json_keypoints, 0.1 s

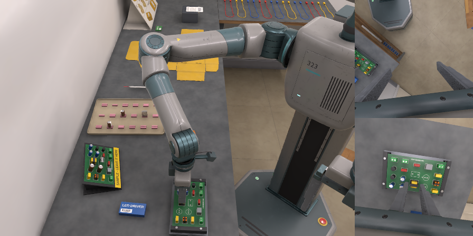R 594 -190 73, 1 0 -100, 76 65 1, 31. L 559 227 362, 0 0 -100, 0 100 0, 128. Base. Camera 1044 204 992, -53 -50 -68, -69 73 1
{"right": {"points": [592.7, -190.5, 192.7, 574.2, -206.7, 72.6, 613.0, -173.7, 72.9]}, "left": {"points": [559.1, 226.8, 481.8, 558.8, 300.8, 361.8, 558.8, 152.8, 361.8]}, "base": [0.0, 0.0, 0.000]}

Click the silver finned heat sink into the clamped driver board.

{"right": {"points": [585.0, -206.8, 240.9, 563.8, -223.0, 120.7, 607.7, -189.9, 121.1]}, "left": {"points": [559.1, 226.9, 481.7, 558.8, 300.9, 361.8, 558.8, 152.9, 361.7]}, "base": [-0.1, 0.0, 0.000]}
